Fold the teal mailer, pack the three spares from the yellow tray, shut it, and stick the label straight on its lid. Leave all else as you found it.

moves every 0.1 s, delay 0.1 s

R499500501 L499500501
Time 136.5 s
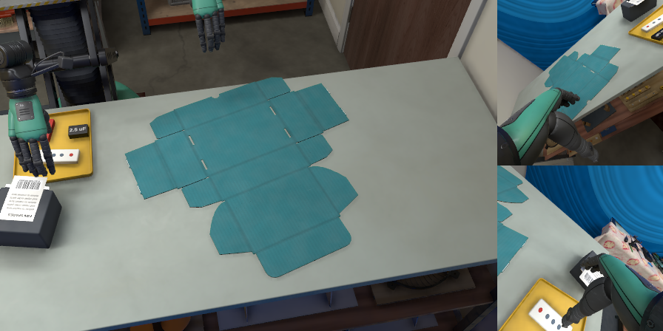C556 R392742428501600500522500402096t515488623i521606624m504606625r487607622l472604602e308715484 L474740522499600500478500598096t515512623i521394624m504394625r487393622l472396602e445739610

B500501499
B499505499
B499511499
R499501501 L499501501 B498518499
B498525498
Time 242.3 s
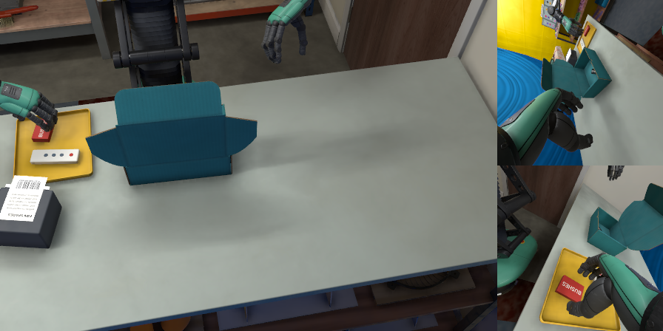C556 R372757463500600507600500496060t515509624i521584625m504584625r487584622l473586609e318721533 L527720480519584449593500536054t515488625i521418625m504418625r487417622l472415609e550713582

R500514499
R501526500501499500500
R501530500
R500524499
R499515498
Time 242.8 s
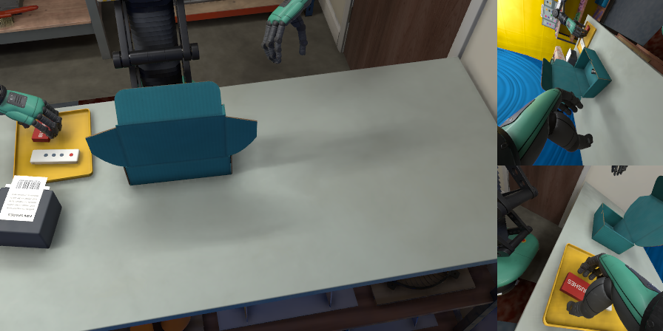C556 R372765464500600508600500497060t515509624i521584625m504584625r487584622l473586609e319723533 L527720480519584450593500536054t515488625i521418625m504418625r487417622l472415609e550713582

hold
hold
Rt500503500i500497500m499497500r500497500l500496500
Rt500505500i500495500m499495500r500495500l500494500
Rt500505500i500495500
Rt500504500i500495500m500495501r500495500l499495500
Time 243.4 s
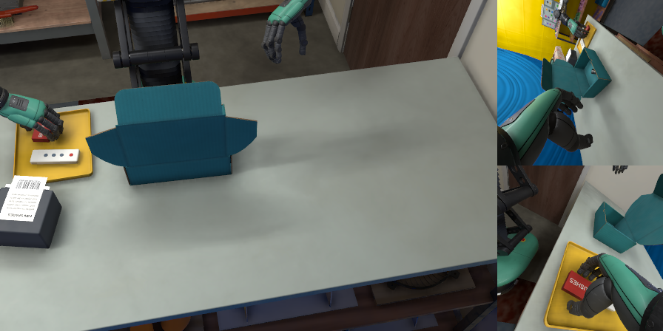C556 R373767463500600507600500497056t515511624i521581625m504583625r487582622l473583609e319724534 L527720480519584449593500536054t515488625i521418625m504418625r487417622l472415609e550713582

Rt500504500i500495500m500496501r500495500l499494500
Rt500504500i500495500m500496500r500495500l500494500
Rt500504500i500495500m500495500r500494500l500494500
Rt500504500i500495500m500495500r500494500l500494500
Rt500504500i500495500m500496500r500494500l500495500
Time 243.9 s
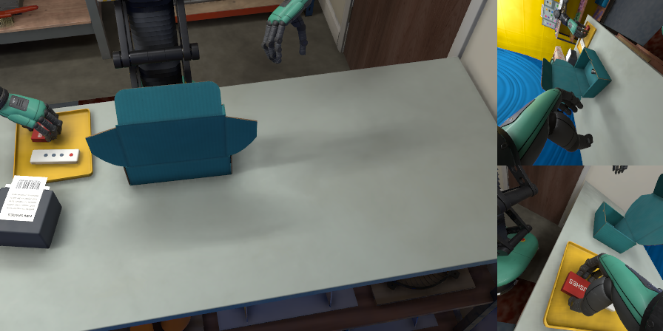C556 R373767463501600507600500497043t515517624i521574625m504578625r487574622l473574609e319724534 L527720480519584449593500536054t515488625i521418625m504418625r487417622l472415609e550713582

Rt500499500i501500500m500496500r500499499l500495500
Rm500496501l500495500
Ri500501500m500496501l500495500
Rm500496501l500495500
R498504499t500501500m500495500l500495500
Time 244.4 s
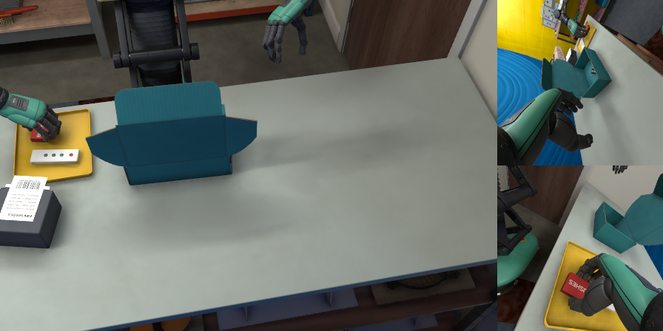C556 R373767463500600507600500497042t515516625i521573625m504573625r487572621l472566609e319724534 L527720480519584449593500536054t515488625i521418625m504418625r487417622l472415609e550713582

Rm500495500l500495500
Rt500503500i500499500m500499500r500501500l500500501
Rt500508499i500497500l500507500
Rt500512498i500495499m500498499r500499500
Rt500514498i500494499m500497499r500499500
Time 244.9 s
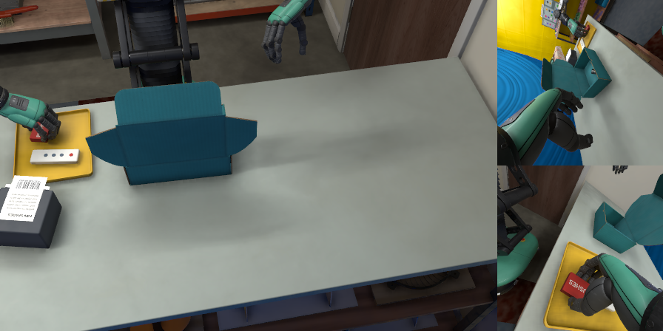C556 R373767464500600507600500497039t515517625i521572626m504571625r487572621l473563610e319724534 L527720480519584449593500536054t515488625i521418625m504418625r487417622l472415609e550713582

Rt500512498m500496499
Rt501512498i500493498m500495499l500499500
Rr500499500
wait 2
R501486498t500511498i500494499m500496500
R505469498500502500500t500510498
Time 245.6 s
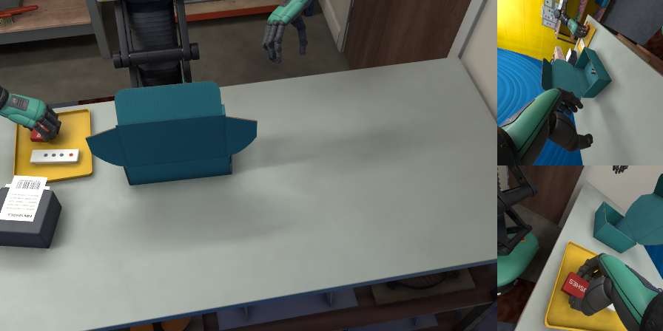C556 R373767464500600507600500497037t515519624i521571625m504571625r487571621l473567609e319724534 L527720480519584449593500536054t515488625i521418625m504418625r487417622l472415609e550713582

R520463496500506500500
R536469495500510500500t500509499
R547474493500513500500i500495500
R550477493500515500500t500508499
R551479494500515499500
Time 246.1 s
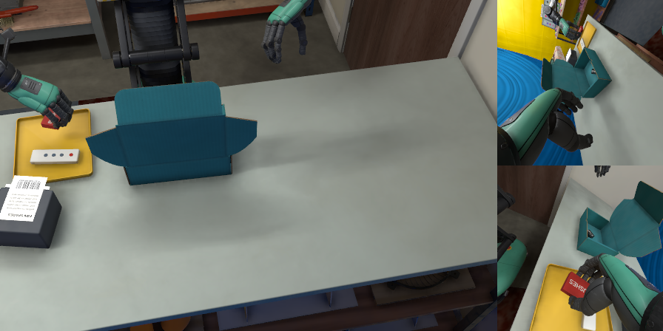C556 R388750462501600507598501482038t515519625i521571625m504571626r487571621l473567609e321723529 L527719480519584449593500536054t515488625i521418625m504418625r487417622l472415609e550713582

R551480494500514499500
R552485493500513500500
R554491493500513500500
R555497493500512499500
R555501494500511499500
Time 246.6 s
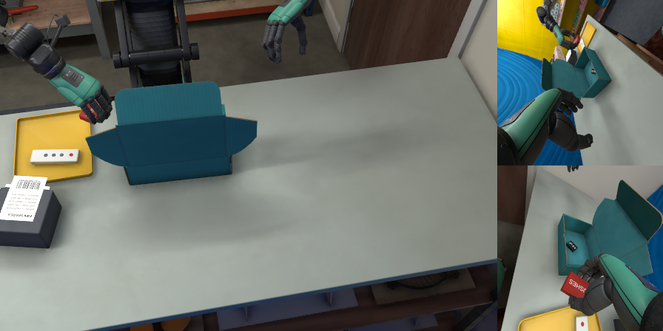C556 R416742458502600507591501459038t515519624i521571626m504571626r487571621l473567609e333727517 L527719480519584450593500536054t515488625i521418625m504418625r487417622l472415609e550713582

R555503494500511500500
R556503493499510500500
R556503493499510500500
R556504493499511499500
R555504493500511499500
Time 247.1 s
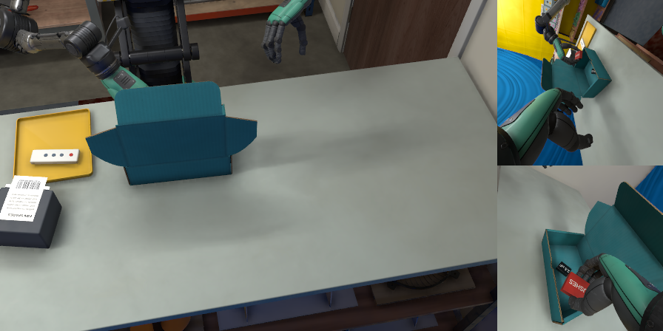C556 R445742455504600506582501443038t515519624i521571626m504571626r487571621l473567609e354730506 L527719480519584450593500536054t515488625i521418625m504418625r487417622l472415609e550713582

R555504493500511500500
R555505493499510500500
R553509494499510500500
R537526496500507500500
R519544497500504500500
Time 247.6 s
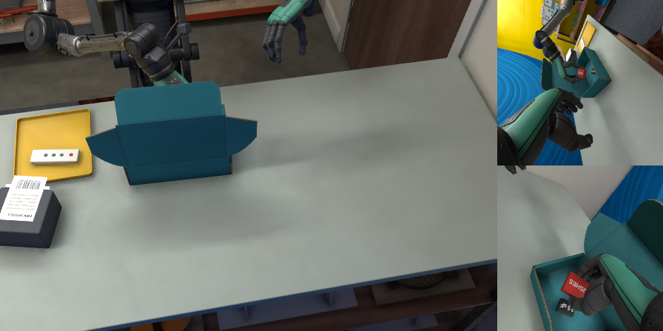C556 R473744452505600505570500429038t515519624i521571626m504571626r487571621l473567609e378727501 L527720480519584450593500536054t515488625i521418625m504418625r487417622l472415609e550713582

R504555498
R499552498
R497540499
R498527499
R499514499
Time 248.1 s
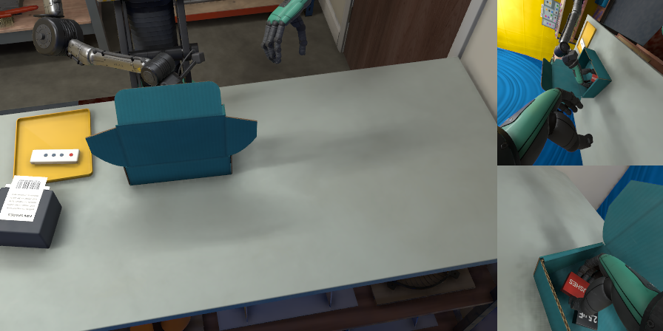C556 R476766452505600505569500427038t515519624i521571626m504571626r487571621l473567609e381733506 L527719480519584450593500536054t515488625i521418625m504418625r487417622l472415609e550713582

R499506499
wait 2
R498502499t500506499i499497499m501498500
R498501499t500502500i500499500m500499500
Rt500499500i500501500m500501500r500501500l500501500
R499499499t500499500i500501500r500502500l500502500
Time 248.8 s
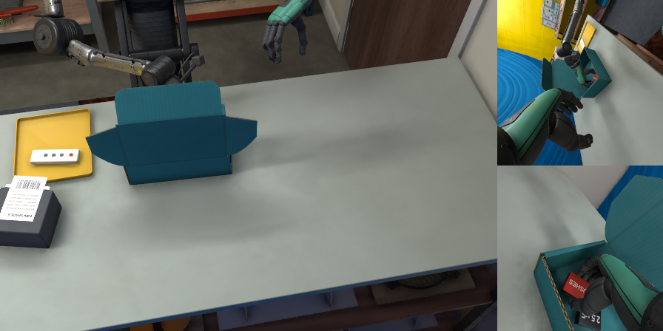C556 R476767452505600505569500427038t515518624i521571626m504571625r487571621l473567609e381734507 L527720480519584450593500536054t515488625i521418625m504418625r487417622l472415609e550713582

R499490498t500498500i500502500m500502500r500503500l500503500
R500477498t500498500i500503500m500503500r500503500l500503500e505491492
R500463499t500495500i500507500m500507500r500506500l500507500
R496456499500501500500t500499500i500503500m500503500r500503500l500509500
R484461497500504500500t500497500i500506500m500506500r500506500l500509500
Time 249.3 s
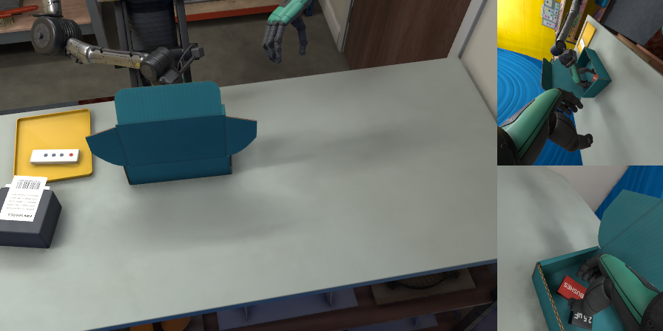C556 R476758451505600505569500427046t515515625i521575626m504575625r487575621l473571609e381731504 L527720480519584450593500536054t515488625i521418625m504418625r487417622l472415609e550713582

R470473494500508500500t500499500l500507500
R457487492501511500500l500505500e474498497
R449496492501513500500l500504500e467500501
R446501492501514500500
R446501492501514500500
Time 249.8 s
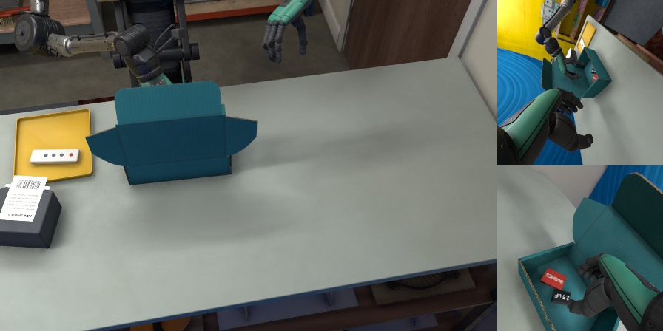C556 R460745449506600504557499418054t515512625i521581626m504581625r487581621l473583609e370729502 L527719480519584449593500536054t515488625i521418625m504418625r487417622l472415609e550713582

R447501491501514500500
R447501491500514501500
R446501491500515501500
R446500491501515500500
R446500491501514500500
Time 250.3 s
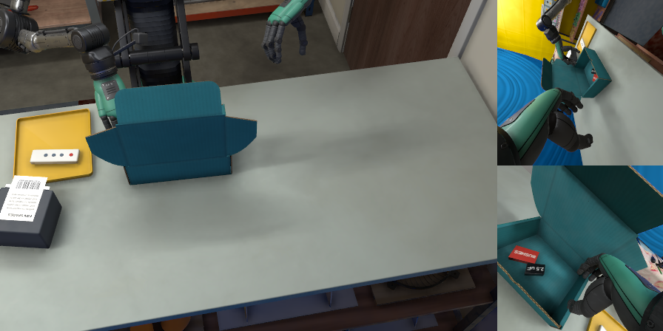C556 R432744446507600502534499406054t515512625i521581626m504581625r487581621l473584609e352731509 L527720480519584449593500536054t515488625i521418625m504418625r487417622l472415609e550713582

R447500492501514500500
R447501492500514501500
R447503492500513501500e474493512
R449510492500511501500
R452520494500508500500
